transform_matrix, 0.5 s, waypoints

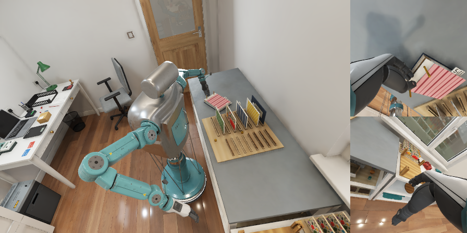R 323 -467 163, 0 0 -100, 100 0 0, 96, tips 15 -12 123, 21 106 124, 4 106 125. L 156 616 58, 59 -76 -27, 25 -14 96, 11, tips 16 -34 124, 21 -60 125, 7 -59 125. Base. Camera 549 -661 1076, -40 61 -68, 91 37 -20
right matrix: -0.001 1.000 0.001 0.323 1.000 0.001 0.001 -0.467 0.001 0.001 -1.000 0.163; gripper: 0.096; thumb: 0.015 -0.012 0.123; index: 0.021 0.106 0.124; middle: 0.004 0.106 0.125
left matrix: 0.768 0.248 0.590 0.156 0.631 -0.142 -0.762 0.616 -0.106 0.958 -0.266 0.058; gripper: 0.011; thumb: 0.016 -0.034 0.124; index: 0.021 -0.060 0.125; middle: 0.007 -0.059 0.125
base: 0.000 0.000 0.000

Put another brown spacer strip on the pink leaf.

right matrix: -0.001 1.000 0.000 0.323 1.000 0.001 0.001 -0.467 0.001 0.000 -1.000 0.163
left matrix: 0.769 0.247 0.589 0.140 0.630 -0.142 -0.763 0.627 -0.105 0.959 -0.265 0.073; gripper: 0.014; thumb: 0.015 -0.032 0.124; index: 0.021 -0.061 0.125; middle: 0.005 -0.061 0.125
